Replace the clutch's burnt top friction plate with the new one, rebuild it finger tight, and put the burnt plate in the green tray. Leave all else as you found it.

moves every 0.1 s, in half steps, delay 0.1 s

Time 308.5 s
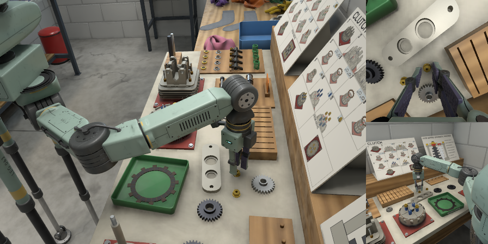C538 R522664404499600500564500577025e437618382

R500520500
R500512500
hold
hold
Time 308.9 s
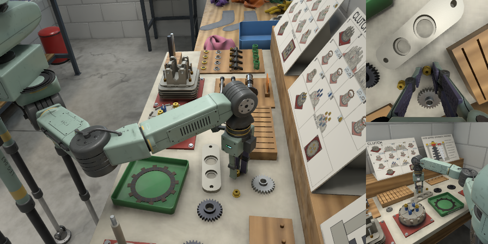C538 R523667404499600500564500577025e436620381

R500500500500500500475
hold
hold
hold
hold
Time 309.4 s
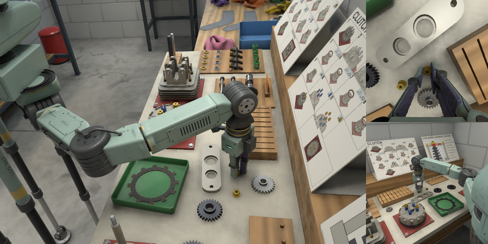C538 R523667404499600500564500577017e436620381

hold
hold
hold
hold
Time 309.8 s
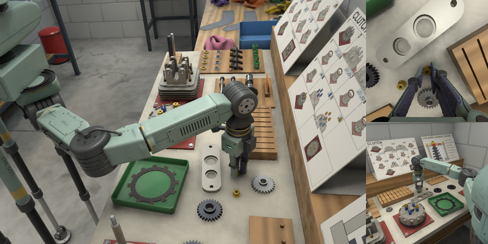C538 R523667404499600500564500577016e436620381

hold
R500486500
R498468501
R492446508500494500500
